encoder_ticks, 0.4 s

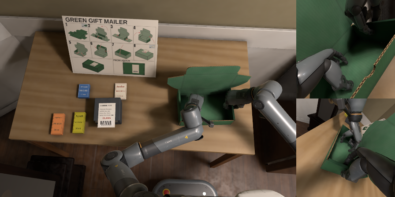R joints 24 45 -30 109 72 -75 -37, 519 -147 58, 0 -6 -100, 20 98 -6, 0, tips 17 35 123, 24 57 122, 6 45 63, -14 43 56. L joints 29 33 -60 109 11 -68 57, 520 10 18, 1 -1 -100, -96 29 -1, 36, tips 15 -9 123, 27 -80 124, 6 -44 73, -13 -40 65. Torso joints 662. Base. Camera 124 204 1213, 35 2 -94, 3 -100 -2
2320,2561,1712,3285,2865,1198,1622,0,17,35,123,24,57,122,6,45,63,-14,43,56,2376,2428,1365,3286,2173,1270,2696,36,15,-9,123,27,-80,124,6,-44,73,-13,-40,65,662,0,0,2048

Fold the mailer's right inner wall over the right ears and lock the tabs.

2289,2557,1744,3284,2882,1235,1635,0,18,41,121,24,56,122,6,45,63,-14,43,57,2364,2427,1355,3268,2149,1292,2704,35,17,-11,124,26,-81,125,6,-44,73,-13,-40,65,661,0,0,2048
